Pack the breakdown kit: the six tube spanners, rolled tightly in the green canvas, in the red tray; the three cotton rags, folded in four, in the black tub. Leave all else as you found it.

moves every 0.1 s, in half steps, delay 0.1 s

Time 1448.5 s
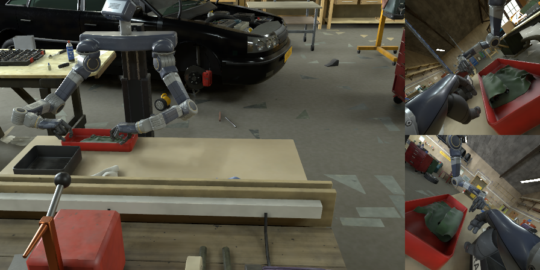C525 R332716693552586500586448499027t515526624i524568625m506568625r490540566l479539559e296698763 L395719688446584507583554490026t515474624i523433625m506432625r490460566l479461560e479703746

hold
R501500501
hold
hold
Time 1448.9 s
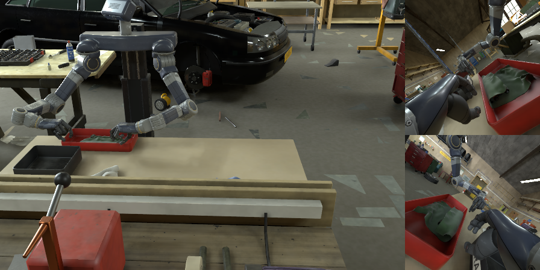C525 R332716693552586500586448499027t515526624i524568625m506568625r490540566l479539559e296698763 L395719688446584507583554490026t515474624i523433625m506432625r490460566l479461560e479703746

hold
hold
hold
hold
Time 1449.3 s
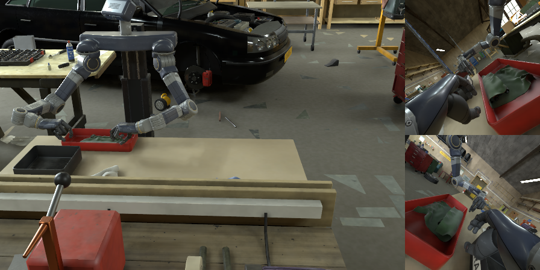C525 R332717693552586500586448499027t515526624i524568625m506568625r490540566l479539559e296698763 L395719688446584507583554490026t515474624i523433625m506432625r490460566l479461560e479703746

hold
hold
hold
R503498503t500499500i500501500m500502500 L500498503t500501500i500499500m500499500
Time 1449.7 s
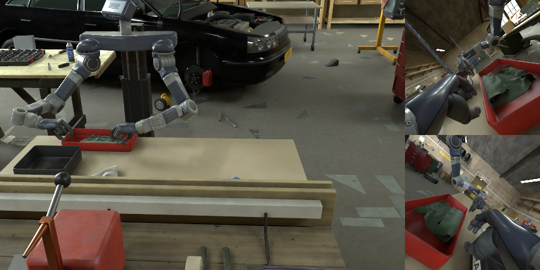C525 R332717693552586500586448499027t515526624i524568625m506568625r490540566l479539559e296698763 L395719688446584507583554490026t515474624i523433625m506432625r490460566l479461560e479703746

R506498505497502500500t500490500i500510500m500510500 L499498507501500501500t500503500i500497500m500497500
R509498511493504502500t500488500i500512500m500512500 L499498510
R511500515492504503500 L498498514500498503500
R513500518490504505500 L498496517499496504500
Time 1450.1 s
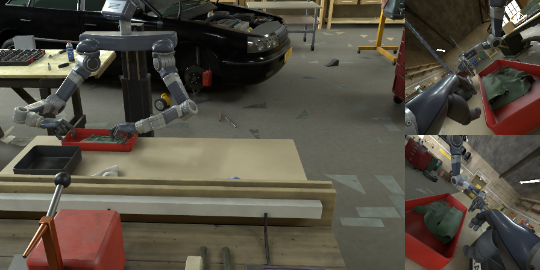C525 R333717694550586495586449500049t515515624i524579626m506579625r490540566l479539559e297701766 L395719690445583507583555490031t515476624i523430625m506430625r490460566l479461560e479704747

R516500518490506505500 L496496519500496506500
R516500518490506505500 L496498519502496504500
R516500518490506505500 L496498519502496504500
R515500519489506503500 L496498519500496503500
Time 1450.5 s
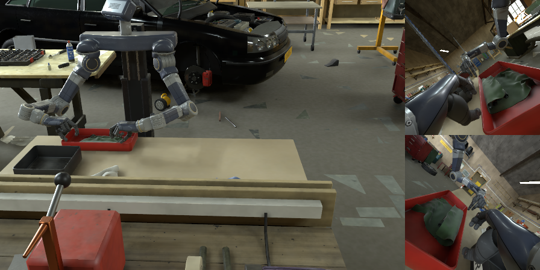C525 R336717697547587486588453499051t515514624i524580626m506580625r490540566l479539559e300706772 L394719693442581505581558493032t514477624i523430625m506429625r490460566l479461560e479707752

R515502519489506503500e510516528 L495498520500496503500t502500500
R515502516492504503500 L495498520502496504500
R510504512494502503500 L495502520t503499500
R506506508497502500500 L496506519499500501500t502499500
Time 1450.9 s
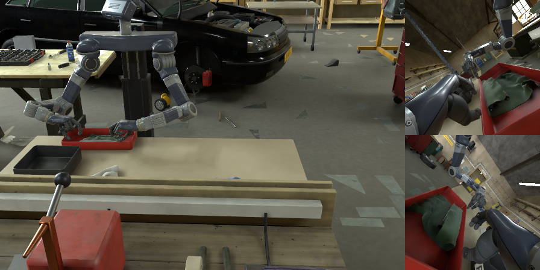C525 R339718700544587479589455499051t515514624i524580626m506580625r490540566l479539559e302709778 L392719697440580504580560496032t515477624i523430625m506429625r490460566l479461560e478710757

R505508507 L498508517
R505508507 L498508517
R503508508 L496508519t499501500
R503508508 L498506520t499501500
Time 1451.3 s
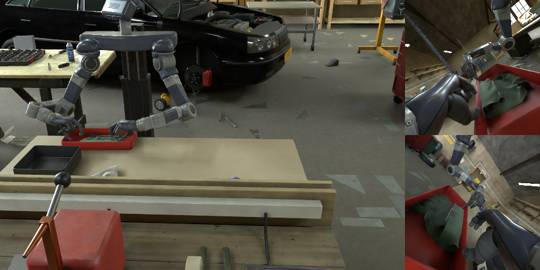C525 R340720701544587478589454499051t515514624i524580626m506580625r490540566l479539559e304710780 L392721701440580504580560495031t516476624i523430625m506429625r490460566l479461560e477712760

R505508507 L498506520e502506513
R505508507 L498508520
R505510507 L499508518
R505510507 L498508517
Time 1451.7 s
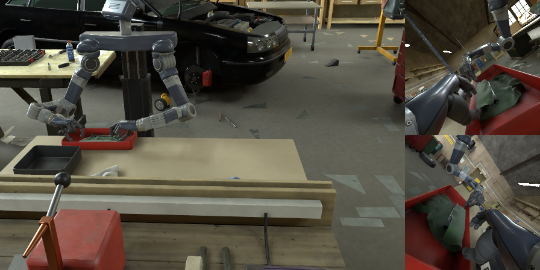C525 R341722702544587478589454499051t515514624i524580626m506580625r490540566l479539559e305712781 L391722705440580504580560495032t515477624i523430625m506429625r490460566l479461560e476714764

R506512505 L498510514
R506514505 L498514511
R507516504 L498516509
R506516503 L499516504
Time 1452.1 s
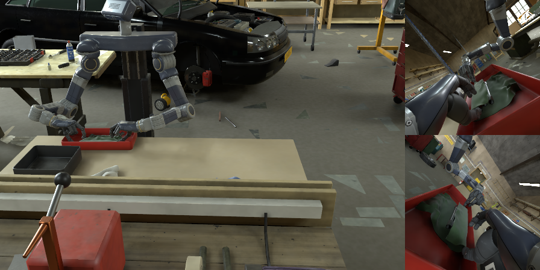C525 R342725703545587479589454499051t515514624i524580626m506580625r490540566l479539559e307713782 L390725707440580504580560495032t515477624i523430625m506429625r490460566l479461560e475716767

R510516501 L497512503
R514512502 L494508503
R517508502 L493504502
R517502502 L493502502
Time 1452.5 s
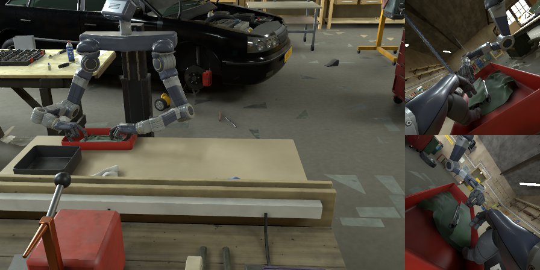C525 R344728703545587479589454499051t515514624i524580626m506580625r490540566l479539559e309714783 L389728707440580504580560495032t515477624i523430625m506429625r490460566l479461560e474716767

R514498508 L493500502
R511492515 L492500503
R508490518 L494498503
R505490518 L497498503
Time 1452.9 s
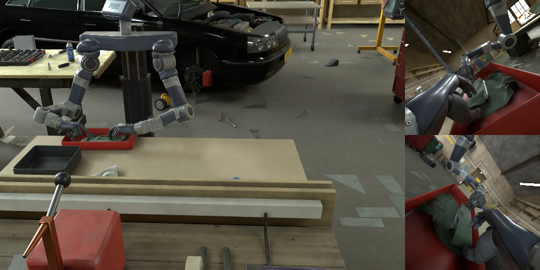C525 R347727705544587478589454499051t515514624i524580626m506580625r490540566l479539559e311716784 L387728707440580504580560495032t515477624i523430625m506429625r490460566l479461560e474716767

R504490517
R502490515
R502492513
R502496510 L500498503
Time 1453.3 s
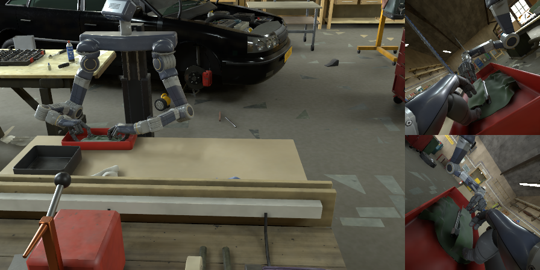C525 R347725708544587478589454499051t515514624i524580626m506580625r490540566l479539559e312716786 L387728707440580504580560495032t515477624i523430625m506429625r490460566l479461560e474716767

hold
hold
hold
hold
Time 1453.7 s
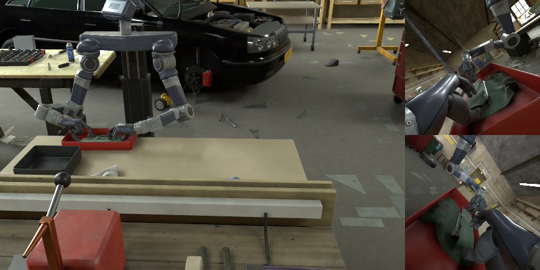C525 R347725709544587479589454499051t515514624i524580626m506580625r490540566l479539559e313717787 L387728707440580504580560495032t515477624i523430625m506429625r490460566l479461560e474716767

hold
L501498501
hold
hold
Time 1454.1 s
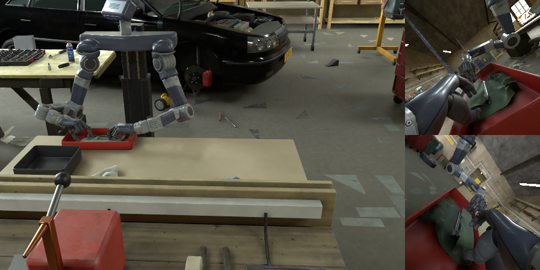C525 R347725709544587479589454499051t515514624i524580626m506580625r490540566l479539559e313717787 L387728707440580504580560495032t515477624i523430625m506429625r490460566l479461560e474716767

hold
hold
hold
hold
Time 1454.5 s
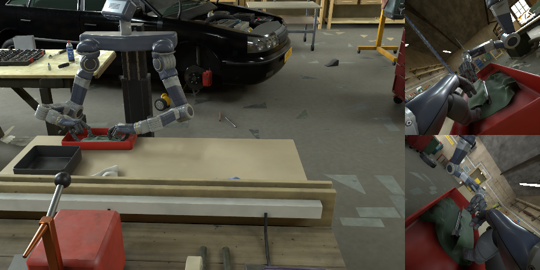C525 R347725709544587479589454499051t515514624i524580626m506580625r490540566l479539559e313717787 L387728707440580504580560495032t515477624i523430625m506429625r490460566l479461560e474716767

hold
hold
hold
hold
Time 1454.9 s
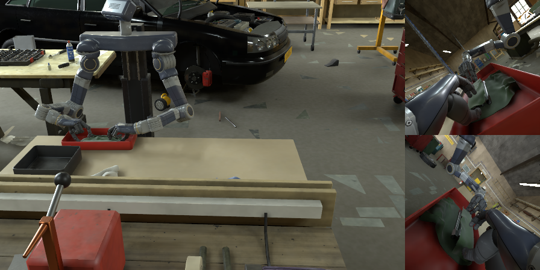C525 R347725709544587479589454499051t515514624i524580626m506580625r490540566l479539559e313717787 L387728707440580504580560495032t515477624i523430625m506429625r490460566l479461560e474716767

hold
hold
hold
hold
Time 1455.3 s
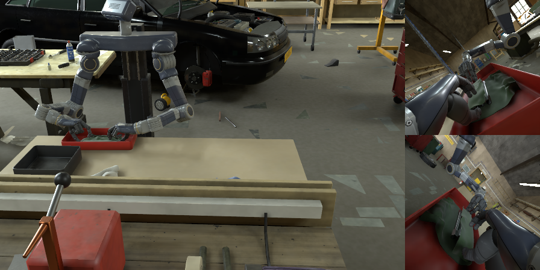C525 R347725709544587479589454499051t515514624i524580626m506580625r490540566l479539559e313717787 L387728707440580504580560495032t515477624i523430625m506429625r490460566l479461560e474716767

hold
hold
hold
hold
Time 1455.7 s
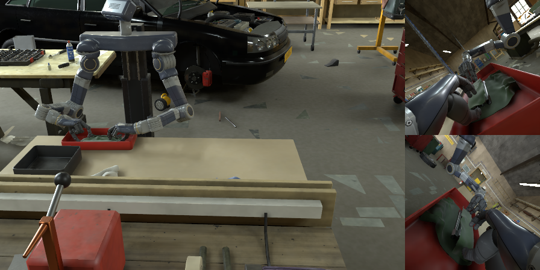C525 R347725709544587479589454499051t515514624i524580626m506580625r490540566l479539559e313717787 L387728707440580504580560495032t515477624i523430625m506429625r490460566l479461560e474716767

hold
hold
hold
hold
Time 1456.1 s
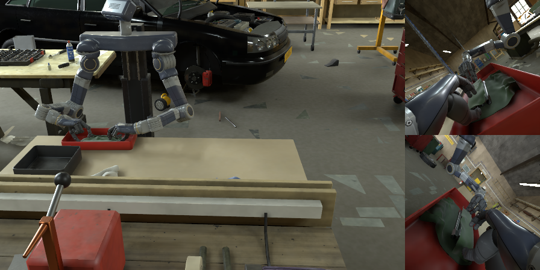C525 R347725709544587479589454499051t515514624i524580626m506580625r490540566l479539559e313717787 L387728707440580504580560495032t515477624i523430625m506429625r490460566l479461560e474716767

hold
hold
hold
hold
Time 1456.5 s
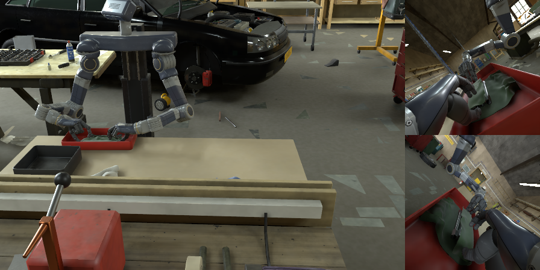C525 R347725709544587479589454499051t515514624i524580626m506580625r490540566l479539559e313717787 L387728707440580504580560495032t515477624i523430625m506429625r490460566l479461560e474716767

hold
hold
hold
hold
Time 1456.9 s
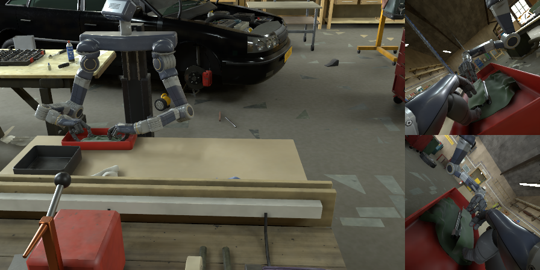C525 R347725709544587479589454499051t515514624i524580626m506580625r490540566l479539559e313717787 L387728707440580504580560495032t515477624i523430625m506429625r490460566l479461560e474716767

hold
hold
hold
hold
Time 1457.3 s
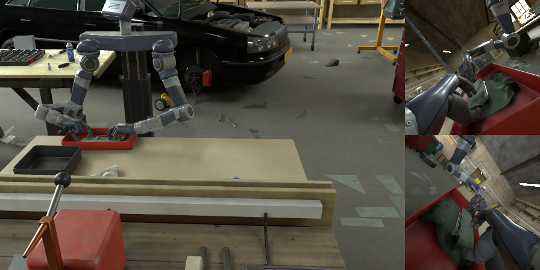C525 R347725709544587479589454499051t515514624i524580626m506580625r490540566l479539559e313717787 L387728707440580504580560495032t515477624i523430625m506429625r490460566l479461560e474716767

hold
hold
hold
hold
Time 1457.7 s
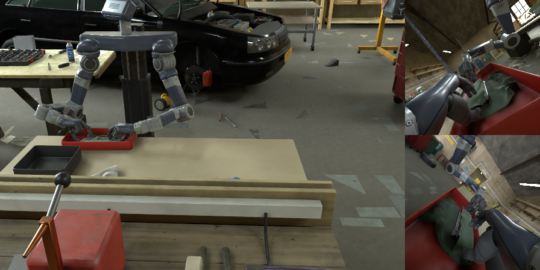C525 R347725709544587479589454499051t515514624i524580626m506580625r490540566l479539559e313717787 L387728707440580504580560495032t515477624i523430625m506429625r490460566l479461560e474716767

hold
hold
hold
hold
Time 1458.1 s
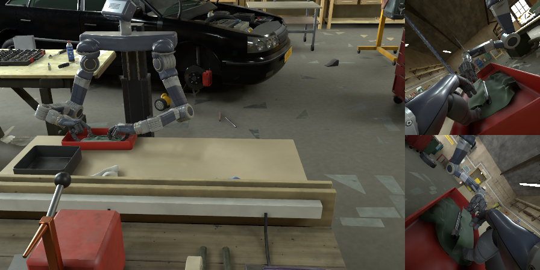C525 R347725709544587479589454499051t515514624i524580626m506580625r490540566l479539559e313717787 L387728707440580504580560495032t515477624i523430625m506429625r490460566l479461560e474716767

hold
hold
hold
hold
